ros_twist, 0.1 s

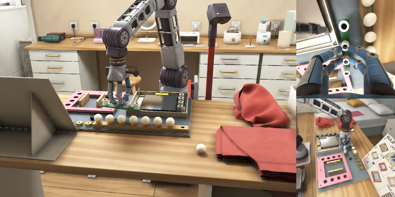R 769 -188 891, -2 0 -100, 98 -22 -2, 13, tips 18 -15 146, 18 14 146, -18 16 146, -18 -15 146. Base. Camera 1786 86 1314, -92 -15 -37, -15 99 -2

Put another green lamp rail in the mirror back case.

twist: {linear: {x: -0.154, y: 0.046, z: 0.052}, angular: {x: 0.05, y: 0.15, z: -1.58}}
gripper: {position: 0.000}
thumb: {thumb_x: 0.000, thumb_y: 0.000, thumb_z: 0.000}
index: {index_x: 0.000, index_y: 0.000, index_z: 0.000}
middle: {middle_x: 0.000, middle_y: 0.000, middle_z: 0.000}
ring: {ring_x: 0.000, ring_y: 0.000, ring_z: 0.000}
cmd_vel: {linear: {x: 0.000, y: 0.000}, angular: {z: 0.00}}
